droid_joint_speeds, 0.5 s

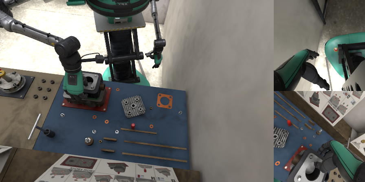R joints 87 68 -87 123 66 -83 75, 426 -231 942, -30 9 -95, 90 -31 -31, 25, tips 15 28 124, 22 67 125, 4 67 125, -12 66 121, -28 64 109. L joints -48 5 0 122 0 -75 34, 74 212 636, -60 -27 -76, -63 -43 65, 96, tips 15 12 123, 21 -106 124, 4 -106 125, -13 -107 122, -28 -104 102. Torso joints 275. Base. Camera 779 -118 1522, -46 16 -87, 23 97 6

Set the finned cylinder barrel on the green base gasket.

[-0.05, -0.01, -0.02, -0.01, -0.05, 0.05, 0.01, 0.90, 0.000, 0.000, 0.000, 0.000, 0.000, 0.000, 0.000, 0.000, 0.000, 0.000, 0.000, 0.000, 0.000, 0.000, 0.000, 0.00, 0.00, 0.00, 0.00, 0.00, 0.00, 0.00, 0.00, 0.000, 0.000, 0.000, 0.000, 0.000, 0.000, 0.000, 0.000, 0.000, 0.000, 0.000, 0.000, 0.000, 0.000, 0.000, 0.000, 0.000, 0.000, 0.000]
